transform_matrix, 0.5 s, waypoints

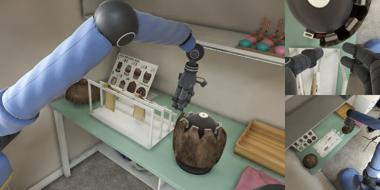R 458 -902 309, -4 8 -100, -84 54 7, 35, tips 0 -29 176, 15 28 178, -15 28 178. Base. Camera -482 -799 850, 88 9 -47, 12 -99 5
matrix: -0.544 -0.838 -0.039 0.458 -0.838 0.541 0.076 -0.902 -0.043 0.074 -0.996 0.309; gripper: 0.035; thumb: 0.000 -0.029 0.176; index: 0.015 0.028 0.178; middle: -0.015 0.028 0.178
base: 0.000 0.000 0.000

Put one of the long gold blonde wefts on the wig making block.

matrix: -0.664 -0.747 -0.016 0.477 -0.747 0.662 0.062 -0.883 -0.036 0.053 -0.998 0.308; gripper: 0.044; thumb: 0.000 -0.034 0.176; index: 0.015 0.032 0.178; middle: -0.015 0.033 0.178
